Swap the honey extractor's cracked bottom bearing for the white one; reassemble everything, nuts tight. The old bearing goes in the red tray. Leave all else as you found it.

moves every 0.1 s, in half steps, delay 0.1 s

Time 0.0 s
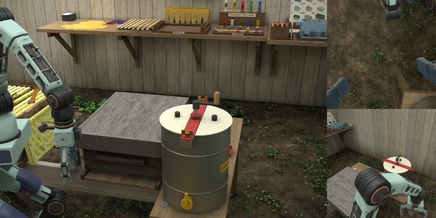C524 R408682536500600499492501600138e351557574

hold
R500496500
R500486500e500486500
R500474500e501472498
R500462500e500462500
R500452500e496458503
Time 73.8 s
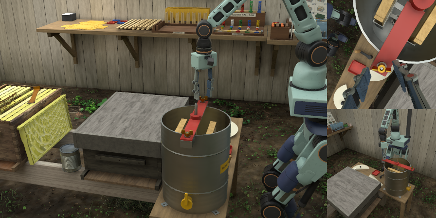C524 R534648631500600500404500472052e602525621

R499500502500620500500
R500500500501618498490
R500502500503618499500
R500502500502618501474
R500500500502620501500
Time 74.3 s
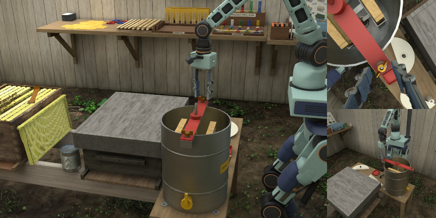C524 R534648631500600500443500582035e601526613

R500500500500604500465
R500500500500558500500
R501500503500520500500
hold
R500500500
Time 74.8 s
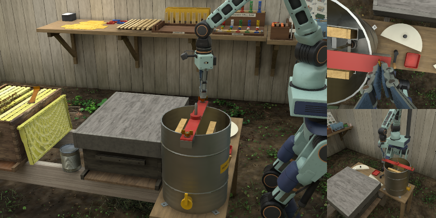C524 R534648631500600499488500599003e601527609

hold
R500500500500484500500
R500498500500440500500
R500496500500400500500
R500496500500384500500
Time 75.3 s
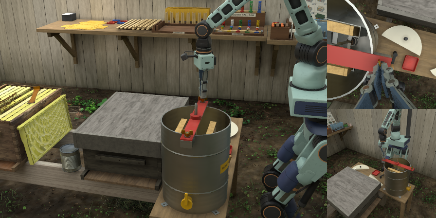C524 R534648631500600500459500591003e602527613

R501496498498382499500
R501496498498380499500
R501496498498380499500
R501496498498380499500
R501496498498380499500
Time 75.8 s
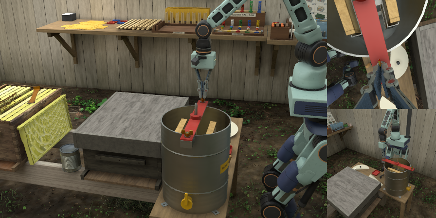C524 R534648632500600500400500492003e602525620

R501496498497380501500
R501496498497380501500
R501496498498382499500
R501496498498382499500
R501496498498382499500
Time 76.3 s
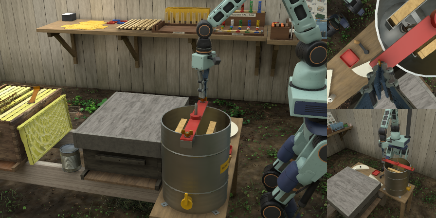C524 R534648632499600501454500411003e603524627

R501496498498380499500
R502496496498380499500
R502496496498380499500
R500496496498380499500
R500496496498380499500
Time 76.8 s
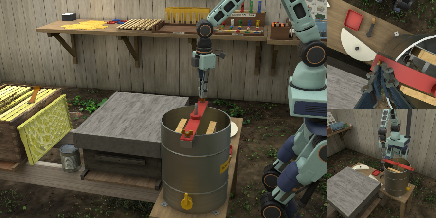C524 R534648632500600500560500420003e603525634

R500496496500382500500e501500516
R500496496499382502500
R500496496499380502500
R500496496498380499500
R500494496498380499500
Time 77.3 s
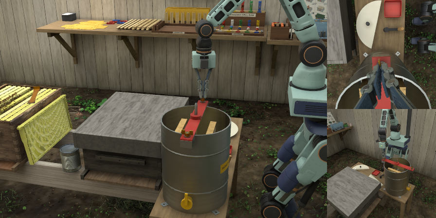C524 R534648632500600501598500519003e603525640

R500494496497380501500
R500494496496382503500
R500494496497380501500
R500494496497382501500
R500494496497396501500
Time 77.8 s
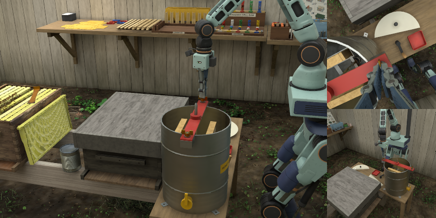C524 R534648632500600501525499597003e603527648

R498494495497440501500e501508528
hold
hold
R499494493500500500536
hold
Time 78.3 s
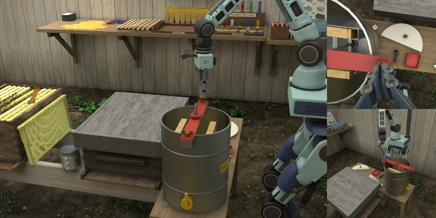C524 R534648632500600500487500599003e603528651

R500494496
hold
hold
hold
R500502500500502500510
